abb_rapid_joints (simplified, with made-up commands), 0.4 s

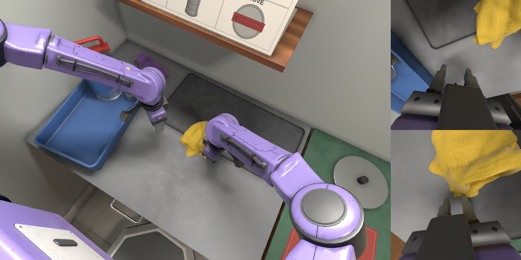R joints 88 3 52 71 -60 -62 -5, 505 -6 38, 0 0 -100, 100 -8 0, 30. L joints 97 45 55 103 -72 -71 46, 478 214 102, 0 0 -100, -49 -87 0, 45. Torso joints 832. Base. Camera 219 -79 798, 40 22 -89, 55 -84 4
T_ROB_R: MoveAbsJ [88.4,3.0,51.6,70.6,-59.9,-62.3,-4.7], v10, fine, tool0;
T_ROB_R: g_MoveTo 30.0;
T_ROB_L: MoveAbsJ [97.5,45.5,54.9,102.5,-71.7,-70.6,45.7], v10, fine, tool0;
T_ROB_L: g_MoveTo 45.3;
Set_torso [832.1];
Set_base [0.0,0.0,0.0];

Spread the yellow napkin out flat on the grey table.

T_ROB_R: MoveAbsJ [85.1,1.5,51.8,66.4,-60.7,-62.1,-12.3], v50, fine, tool0;
